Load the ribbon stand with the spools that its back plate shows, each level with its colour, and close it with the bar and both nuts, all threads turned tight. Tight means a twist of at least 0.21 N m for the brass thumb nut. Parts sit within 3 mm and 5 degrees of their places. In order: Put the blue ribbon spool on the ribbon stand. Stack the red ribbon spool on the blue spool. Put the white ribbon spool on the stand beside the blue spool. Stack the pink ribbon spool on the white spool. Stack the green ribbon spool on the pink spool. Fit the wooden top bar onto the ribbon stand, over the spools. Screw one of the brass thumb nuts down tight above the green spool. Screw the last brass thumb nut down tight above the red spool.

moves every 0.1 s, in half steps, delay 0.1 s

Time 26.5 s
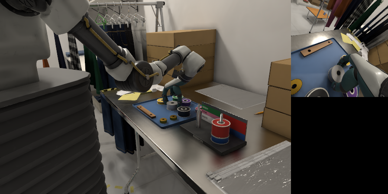C520 R529591473500600500430500571053t515512624i524580626m506580625r490541566l478539560e491539405

Rt500504500i500497500
Rt500506500m500498500r500500499l501500499
Rt501512499i499494499m500495499r500500497l501500497
Rt501517498i499492499m500492498
Rr500500497l500500497
Rt501516498i499491499m500491499r500500497l500500498
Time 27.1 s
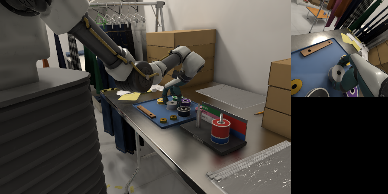C520 R529591474500600500430500571049t515514624i524579625m506579625r490541564l479539557e491539405

R497492499t501514498i499492499m500492499l500500498
R500472494t501513498m500493499r500500497l501501498
R503448484t500511499i500494500m500494499l501501498
R512434458t500510499i500495499m500495499r500500497l500501498
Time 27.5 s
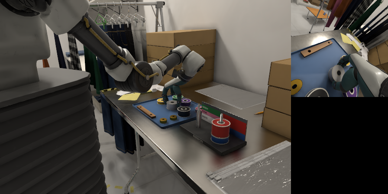C520 R530588473500600500430500571049t515514624i524578625m506578625r490541560l479540554e492540403

R518434431t500508499m500496499l500500498
R523440417t500507499i499496499r499501498l500501498
R526444412m500497499l500501499
R527448409t501509499m500496499r499502499
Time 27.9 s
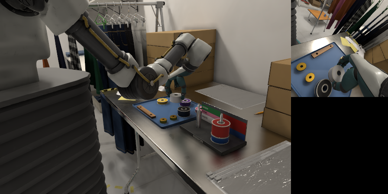C520 R534575459501600501430500571050t515513624i524578625m506578625r490541558l479541552e498543388

R525452408t501511499i499496500
R527454407t501512499i499495500m500495499r500501499
R527458407
R527462407t501511499
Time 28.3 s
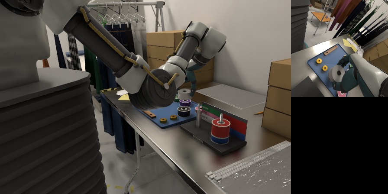C520 R541565437501600500430500571050t515514624i524579626m506578625r490542557l478542552e508539366

R527468409t501510499r500501499l500500499
R523480423
R515494443
R505498471t500509499
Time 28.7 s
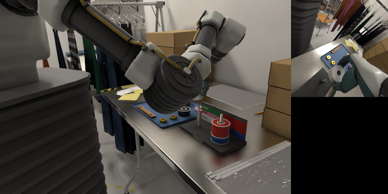C520 R545561422500600500430500571050t515514624i523578626m506578625r490543556l478542551e515529346

R501498489m500496499
hold
hold
hold
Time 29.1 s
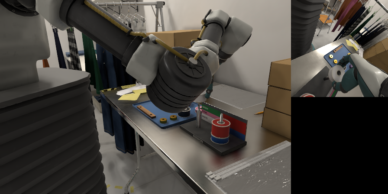C520 R546561419500600500430500571050t515513624i523578626m506578625r490543556l478542551e516527344

hold
hold
R501512502
R503526501
R500534500
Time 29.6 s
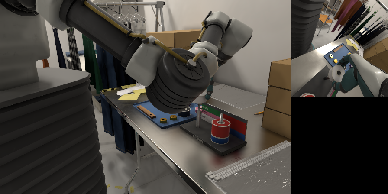C520 R546564419500600500430500571050t515513624i523578626m506578625r490543556l478542551e515529345

R498532501
R498532501
R498534501
R497546499
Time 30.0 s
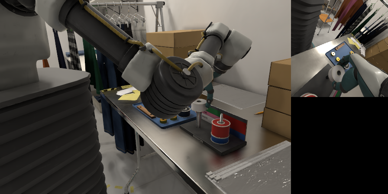C520 R547573419500600500430500571050t515513624i523578626m506578625r490543556l478542551e512533347

R496560499
R496566501
R498562501
R497542499
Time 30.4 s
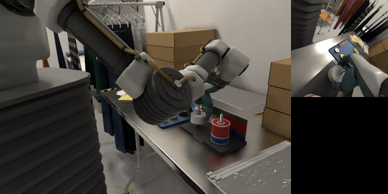C520 R546586419500600500430500571050t515513624i523578626m506578625r490543556l478542551e508538351

R497518499
hold
R498498501
hold
hold
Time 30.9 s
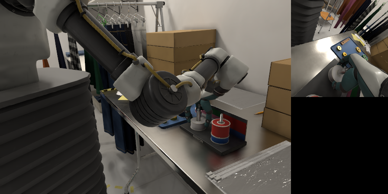C520 R546588419500600500430500571050t515513624i524578626m506578625r490543556l478542551e507539352

Rt500507500i500496500
Rt500502500i500499500m500499500
Rt500499500i500501500m500501500
Rt500497500i500504500m500504500
Rt500495500i500505500m500505500
Rt500493500i500508500m500508500r500498503l500499504
Rt500496500m500505500r500499503l500499503
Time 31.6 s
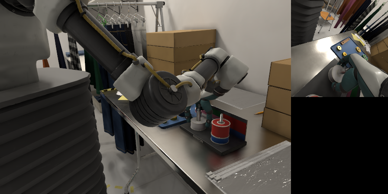C520 R547589419500600500430500571062t515508624i524584626m506584625r490543557l478541551e507539352

Ri500503500r500498506l501498505
Rr500499504l500500503
Rl500500503
R498492501r500500502l500500503
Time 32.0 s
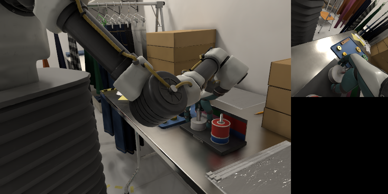C520 R546589419500600500430500571066t515506624i524587626m506587625r490541562l478540557e507539352

R498468501r500500502l500500502
R498440501500502500500r500500502l501500501
R501420508500510500500r500500502l501500501
R504414520500518500500
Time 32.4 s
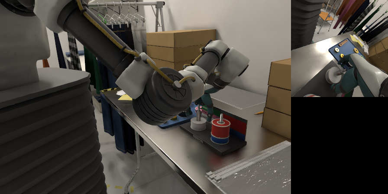C520 R547578420500600500432500573066t515506624i524587626m506587625r490541565l479540559e510536349

R510430537500528500500l500499501
R512454551500534500500
R515474558500536500500r500499501
R516484562500536500500
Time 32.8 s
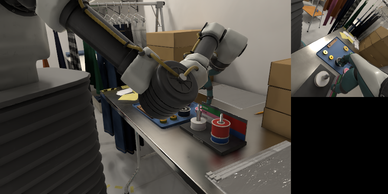C520 R550568429500600500450500587066t515506624i524587626m506587625r490540566l478539560e511535354

R518492561500536500500
R517498560500536500500
R517504558502538499500
R515510558501538497500
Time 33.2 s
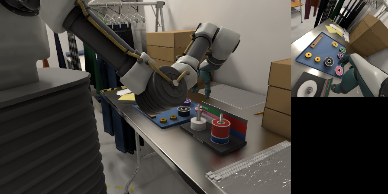C520 R554568442499600500475500597066t515506624i524587626m506587625r490540566l478539560e508540366

R515516558499536498500
R515524558499536498500
R516538556499536498500
R514552550499536498500
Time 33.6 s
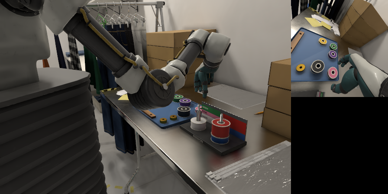C520 R558574454499600500502500600066t515506624i524587626m506587625r490540566l478539560e502543380

R509556533501530497500
R504552518501522497500
R499532504
hold
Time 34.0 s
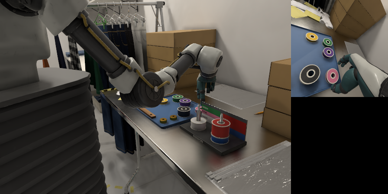C520 R559584459500600500518500598066t515506624i524587626m506587625r490540566l478539560e497545385

R497498499
hold
R498498501500502500500
hold
R497496499500500500500
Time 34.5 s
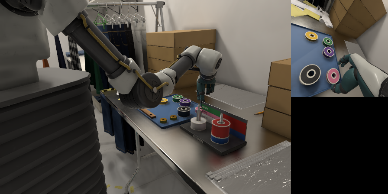C520 R560585460500600500519500598066t515506624i524587626m506587625r490540566l478539560e497545385

hold
R497498499
R500514500
R503530501
R500536500
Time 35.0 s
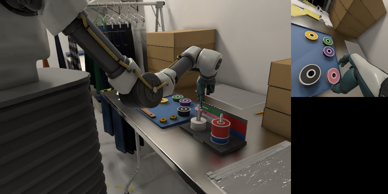C520 R560587459500600500518500598066t515506624i524587626m506587625r490540566l478539560e497545385

R498530501t500505500i500495500m501495500
R497520499i500491500
R497510497t500505500i500496500m500495500
Rt500505500i500496500m500495500
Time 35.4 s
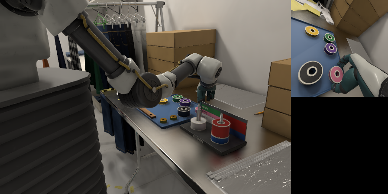C520 R560592460500600500519500598059t515507624i524581626m507583625r490540566l478539560e496545386

Rt500505500i500497500
R497508499t500506500
hold
hold
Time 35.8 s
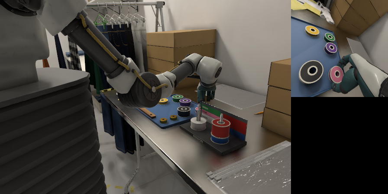C520 R560592459500600499519501598054t515509624i524578626m507578625r490540566l478539560e496545386

Rt500502500
Rt500509500i500496499m500496499r500501499l501500499
Rt501515499i499493499m500493499r500500497l501500497
R496502499t501520498i499491498m500492498
R496478501i499493499r500500497l501500497
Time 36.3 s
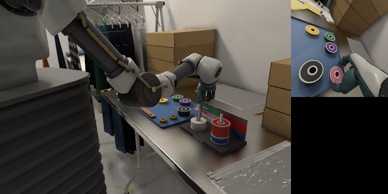C520 R560592459500600499519501598050t515510624i523575625m507575625r490540564l479539557e496545386

R496446499i500492499r500500497l501501497
R494412489t501514499i500493499m500495499r500500497
R489396472t500511499i500494499m500496499r500500497l500500498
R481404449t500509500i499495500m499497500r500500497l500500498
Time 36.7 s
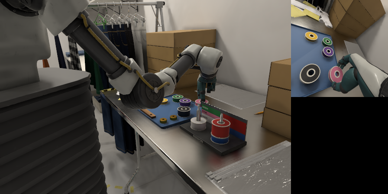C520 R559578457500600500519500598049t515511624i524576625m507576625r490540560l479540554e498545381

R475420428t500508500i499496500
R469440411t501507500m500498500r500501499l500501499
R465456404t501506500i500496500r499502500
R465472404l500501501
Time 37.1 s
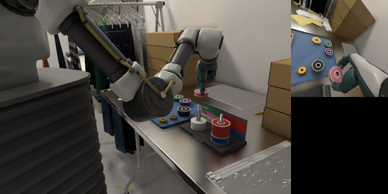C520 R554565440501600500519500598050t515511625i524576626m506576625r490541558l479540553e503544358

R466482408r500501501l500500501
R470488421i499497499l500500501
R474492435t500505499r500500501l500499501
R479496454r500500501
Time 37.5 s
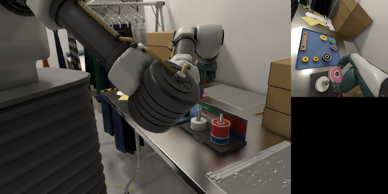C520 R547562421501600500519500598051t515511624i524576625m507576625r490541560l478540554e510525327

R489498478t500507499i500496499
Rt501509500i500495500m500497499r500500499l501501500
R499498503l501501499
Rr500501498
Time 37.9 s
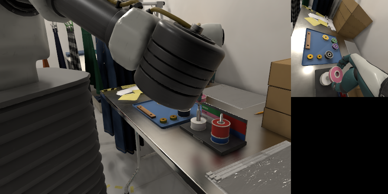C520 R546562420500600500519500598050t515511624i524576626m507576625r490542559l479541554e513515321

Rt500507499i499496499
Rt500506500m500498500
Ri500497500r500500501
Rl500500501
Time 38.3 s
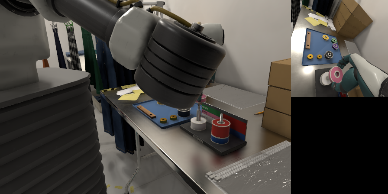C520 R546562419500600500519500598050t515511625i524576626m507576625r490542559l479541553e513515321

Rt501508499i500496499m500497499
hold
Rt501506499
Rt500507500i499496500
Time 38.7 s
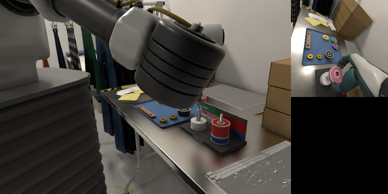C520 R546562419500600500519500598050t516511624i524576625m507576625r490542559l479541554e513515321

R499498503t500508500
Rr500500499l500500499
R499498503
hold
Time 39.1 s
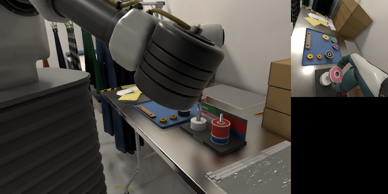C520 R546562420500600500519500598050t515511624i524576626m507576625r490542559l478541553e513516322

Rt500507500
hold
Rm500498500
hold
hold
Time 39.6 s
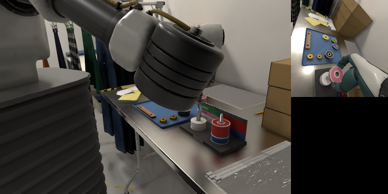C520 R546562420500600500519500598050t515511625i524576626m507576625r490542559l478541553e513516322

R501512502
R503524503
R503532503
R501532502
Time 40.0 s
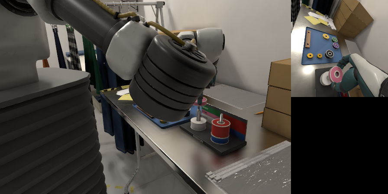C520 R547567420500600500519500598050t515511625i524576626m507576625r490542559l478541553e509523324

R498534501
R498536501
R498550501l501500501
R499560503r500500501
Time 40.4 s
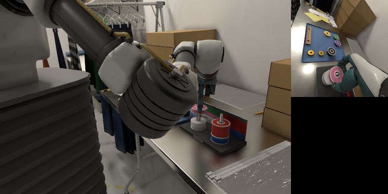C520 R547576420500600500518500598050t515511625i524576626m507576625r490542559l478541553e504532327

R497546503
R499520503
hold
hold
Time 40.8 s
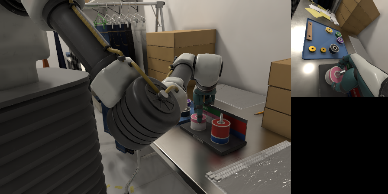C520 R547582420500600500519500598050t515510625i524576626m507576625r490542560l479541554e500537330

Rt501506500i500498500
Rt500502500i500499500m500499500
Rt500499500i500501500m500501500
Rt500497500i500503500m500503500
Rt500495500i500505500m500506500
Rt500492500i500510500m500510500r500499503l500499502
Rt500497500r500499504l500500503
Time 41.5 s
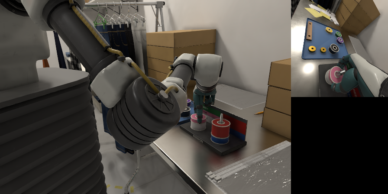C520 R547583420500600500519500598059t515506625i524580626m507581625r490542560l479541554e500537330

Rt500501500r500499504
Rt500503500r500499503l500500502
hold
R498492501r499500502l500499501
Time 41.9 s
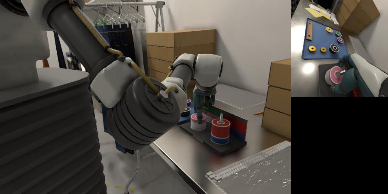C520 R547583420500600500519500598067t515505625i524587626m507587625r491540565l479540558e500537330

R498468501l500499501
R497438503r500500501
R496414514l500500501
R495408531500502500500
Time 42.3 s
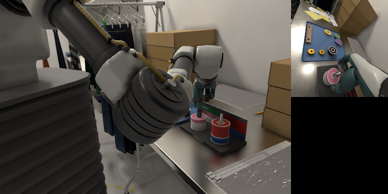C520 R547572421500600500519500598066t515506625i524587626m507587625r490540566l478539559e505530327

R494438552
R492476572500502500500
R488498586500502500500
R487510597500504500500
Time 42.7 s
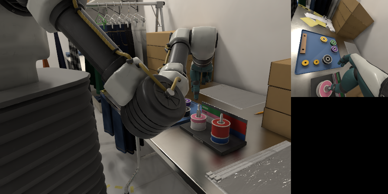C520 R546564434500600501520499598066t515506625i524587626m507587625r490540566l478540559e501543348

R487522603
R486530606499504498500
R486534606499504498500
R484536606
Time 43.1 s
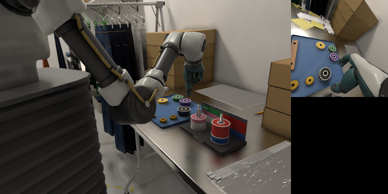C520 R543571456500600500523500597066t515506625i524587626m507587625r490540566l478540559e488551380

R485538604499502498500
R487538601499504498500
R487536603
R487532603501504497500
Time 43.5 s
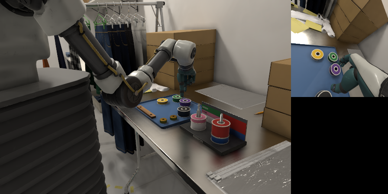C520 R541579479499600499524501597066t515506625i524587626m507587625r490540566l478540559e482546401

R488528599501504497500
R490520585502504499500
R493510563502504499500
R497502530
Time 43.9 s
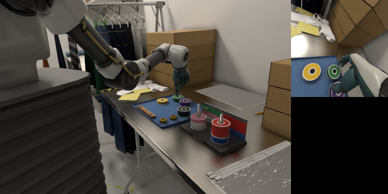C520 R539584497499600499526501596066t515506625i524587626m507587625r490540566l478540559e481537415

hold
hold
R499498498
hold
